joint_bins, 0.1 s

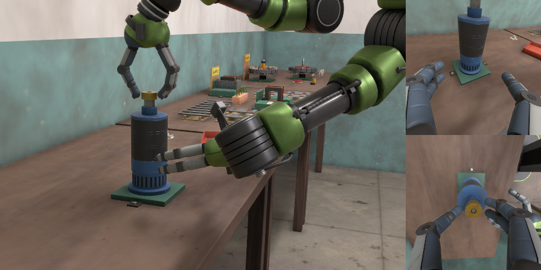R joints -46 25 81 -25 -78 -139, 511 169 220, -5 0 -100, -100 -7 5, 40, tips 0 -29 146, 12 28 147, -12 28 146. L joints 44 -14 83 65 -109 -16, 405 227 105, 80 -50 -34, -53 -85 0, 105, tips 0 62 146, 12 -60 147, -12 -60 147. Torso joints 771. Base. Camera 136 1079 357, 27 -94 -23, -96 -28 2

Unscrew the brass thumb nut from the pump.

125 130 126 125 126 134 82 128 128 128 128 128 128 128 128 128 128 128 128 128 128 128 212 128 128 128 128 128 128 128 128 128 128 128 128 128
